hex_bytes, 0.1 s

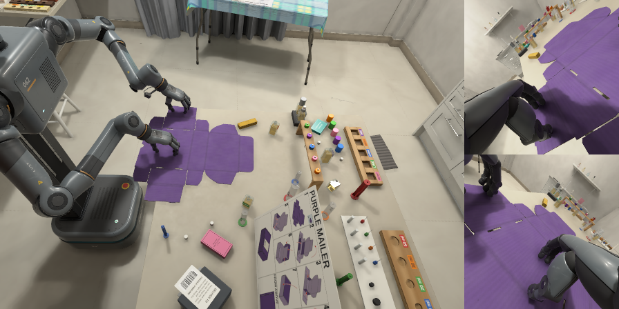R -232 922 709, 2 100 -2, 98 -2 18, 56, tips 18 10 123, 27 83 125, 6 83 124, -16 84 121. L -208 922 956, 2 100 3, -100 2 2, 44, tips 17 -21 122, 27 -80 125, 6 -82 124, -16 -83 121. Base. Camera 941, 5 80 60, 100 -6 0

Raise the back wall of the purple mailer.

8007FD8068008008006E68008008008008008008008008008008008008028088008008008006FC800800800800800800800800800800800800800800800
